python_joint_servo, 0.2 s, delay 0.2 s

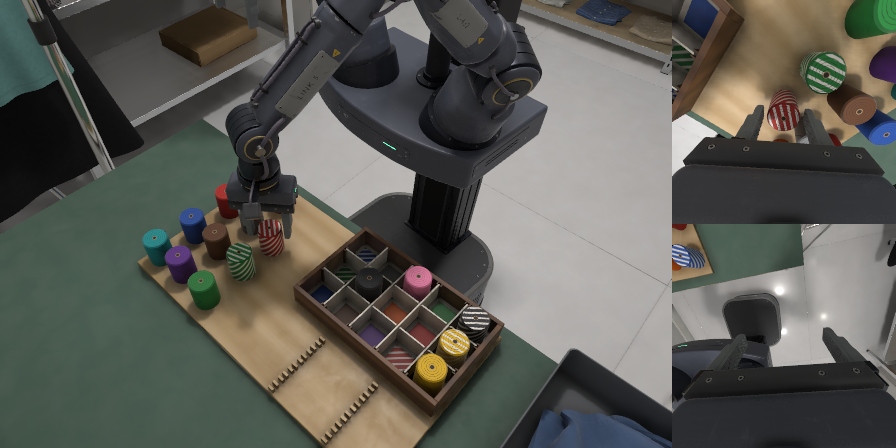R joints -10 -13 -13 121 -24 73 5, 281 -301 261, 0 0 -100, 0 -100 0, 110. L joints -28 52 -19 90 -7 45 63, 503 74 66, 0 0 -100, 67 -74 0, 57. Torso joints 502. Base. Camera 806 611 780, -43 -49 -76, -75 66 -1
right.servo_j([-0.176, -0.234, -0.221, 2.112, -0.421, 1.271, 0.089])
right.gripper.move(0.110)
left.servo_j([-0.497, 0.915, -0.326, 1.570, -0.114, 0.788, 1.097])
left.gripper.move(0.057)
torso.move(0.502)
base.move(0.000, 0.000, 0.000)

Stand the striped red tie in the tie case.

left.servo_j([-0.495, 0.910, -0.325, 1.576, -0.114, 0.779, 1.095])
left.gripper.move(0.039)
